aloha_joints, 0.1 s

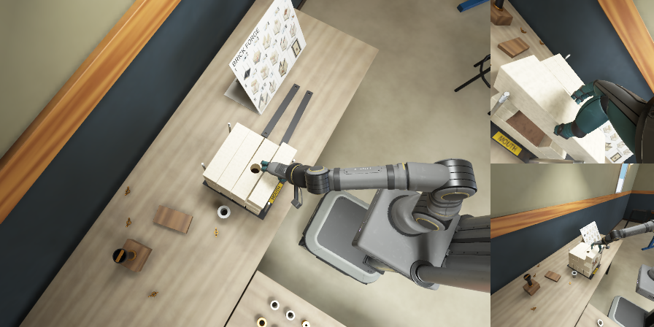R joints 3 17 29 98 -44 37 51, 549 151 257, 7 -6 -100, 100 -1 7, 51, tips 13 7 104, 17 71 105, 3 72 105. Torso joints 581. Base. Camera 509 405 1243, 14 -23 -96, -86 -51 0
[0.057, 0.290, 0.512, 1.705, -0.776, 0.653, 0.889, 0.64, 0.013, 0.007, 0.104, 0.017, 0.071, 0.105, 0.003, 0.072, 0.105, 0.581, 0.000, 0.000, 0.000]

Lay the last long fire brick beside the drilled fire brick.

[-0.009, 0.279, 0.440, 1.815, -0.960, 0.541, 1.099, 0.45, 0.014, 0.033, 0.100, 0.018, 0.055, 0.103, 0.003, 0.062, 0.104, 0.581, 0.000, 0.000, 0.000]
